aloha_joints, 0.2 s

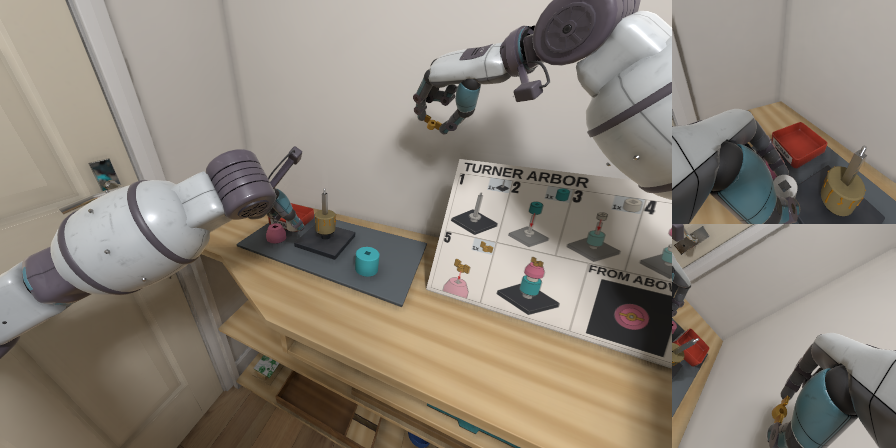R joints 116 39 -46 98 70 -63 -17, 885 -98 345, 60 9 -79, 38 84 39, 20, tips 22 30 153, 23 85 154, 9 56 78. L joints 96 51 -51 121 34 -93 115, 802 211 115, 46 -38 -81, -63 -77 0, 15, tips 21 -32 153, 23 -81 155, 9 -55 79. Torso joints 279. Base. Head 9 30. Camera 267 14 432, 85 14 -50, 16 -99 0
[1.683, 0.887, -0.897, 2.113, 0.586, -1.623, 2.003, 0.13, 0.021, -0.032, 0.153, 0.023, -0.081, 0.155, 0.009, -0.055, 0.079, 2.020, 0.678, -0.810, 1.705, 1.220, -1.093, -0.302, 0.17, 0.022, 0.030, 0.153, 0.023, 0.085, 0.154, 0.009, 0.056, 0.078, 0.279, 0.000, 0.000, 0.000, 0.159, 0.529]

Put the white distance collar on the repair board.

[1.616, 0.920, -0.916, 2.131, 0.541, -1.564, 2.031, 0.00, 0.023, -0.047, 0.150, 0.025, -0.067, 0.151, 0.009, -0.055, 0.079, 2.021, 0.678, -0.810, 1.704, 1.220, -1.094, -0.303, 0.04, 0.024, 0.044, 0.150, 0.025, 0.071, 0.151, 0.009, 0.056, 0.078, 0.279, 0.000, 0.000, 0.000, 0.159, 0.529]
